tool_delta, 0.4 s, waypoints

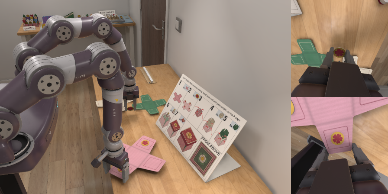R -122 796 661, -1 100 -1, 86 0 -51, 79. L -88 778 1091, 0 100 0, -100 0 -10, 37. Base. Camera 835, 0 55 84, 100 1 0

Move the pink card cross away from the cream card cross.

R500500525500501500494 L500500500500500500498 B500500500
